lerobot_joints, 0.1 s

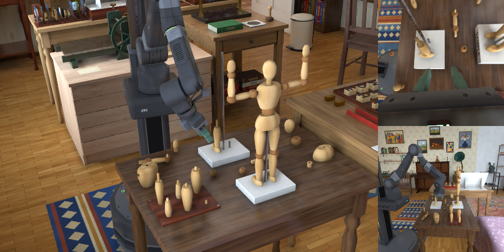R joints -4 50 78 34 62 -120, 560 91 878, -13 48 -87, 96 26 0, 46. Torso joints 466. Base. Camera 1894 -256 1638, -87 19 -46, 24 97 -5
{"j1.pos": -4.2, "j2.pos": 50.3, "j3.pos": 78.3, "j4.pos": 33.5, "j5.pos": 62.4, "j6.pos": -119.9, "grip.pos": 42, "t1.pos": 466.2, "forward.pos": 0.0, "left.pos": 0.0, "turn_left.pos": 0.0}

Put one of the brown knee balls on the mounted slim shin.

{"j1.pos": -2.3, "j2.pos": 57.6, "j3.pos": 70.4, "j4.pos": 32.7, "j5.pos": 63.6, "j6.pos": -120.8, "grip.pos": 42, "t1.pos": 466.1, "forward.pos": 0.0, "left.pos": -0.2, "turn_left.pos": 0.0}
